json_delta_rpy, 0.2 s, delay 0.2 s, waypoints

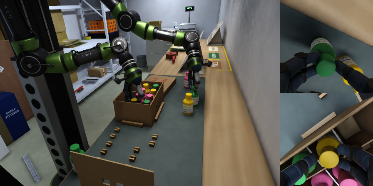R 463 -80 122, 1 -3 -100, -87 50 -2, 29, tips 0 -22 146, 12 24 147, -12 23 146. L 707 121 113, 6 -16 -99, 34 -93 17, 20, tips 0 19 145, 12 -19 147, -12 -18 147. Base. Camera 734 -699 496, -33 83 -45, 94 33 -7

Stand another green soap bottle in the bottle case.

{"right": {"position": {"x": -0.2, "y": -2.0, "z": 19.6}, "grip": 0.24, "thumb": {"thumb_x": 0.0, "thumb_y": -0.9, "thumb_z": 0.0}, "index": {"index_x": 0.0, "index_y": 0.4, "index_z": -0.1}, "middle": {"middle_x": 0.0, "middle_y": 0.3, "middle_z": 0.5}}, "left": {"position": {"x": -1.8, "y": -1.2, "z": 26.3}, "rotation": {"roll": 0.1, "pitch": -0.1, "yaw": 0.4}, "grip": 0.04, "thumb": {"thumb_x": 0.0, "thumb_y": -15.1, "thumb_z": -6.1}, "index": {"index_x": 0.0, "index_y": 15.0, "index_z": -5.0}, "middle": {"middle_x": 0.0, "middle_y": 13.0, "middle_z": -5.0}}, "base": {"forward": 0.1, "left": -0.8, "turn_left": 0.0}}
